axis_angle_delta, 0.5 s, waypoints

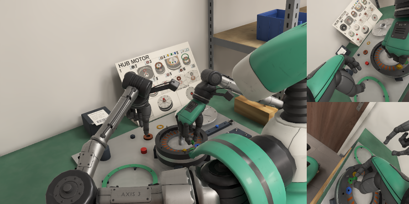R 411 4 128, -1 -1 -100, 1 100 -1, 1, tips 15 36 124, 16 59 126, 7 44 66, -10 42 60, -21 40 54. L 469 147 215, -1 1 -100, -91 41 1, 36, tips 15 -21 124, 24 -73 125, 6 -72 125, -10 -40 66, -21 -39 60. Base. Camera -269 554 742, 76 -46 -46, -56 -83 -9

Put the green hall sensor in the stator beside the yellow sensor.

right position: 0.1 0.0 -0.8; rotation: 0.92 -0.38 0.05 0.2; gripper: 0.0; thumb: 0.0 0.5 -0.1; index: 0.1 -0.5 -0.1; middle: 0.0 0.0 0.0; ring: 0.0 0.0 0.0; little: 0.0 0.0 0.0
left position: 0.0 0.0 0.0; thumb: 0.0 0.1 0.0; index: 0.0 0.0 0.0; middle: 0.0 0.0 0.1; ring: 0.0 0.0 -0.1; little: 0.0 0.1 0.1
base: 0.0 0.0 0.0
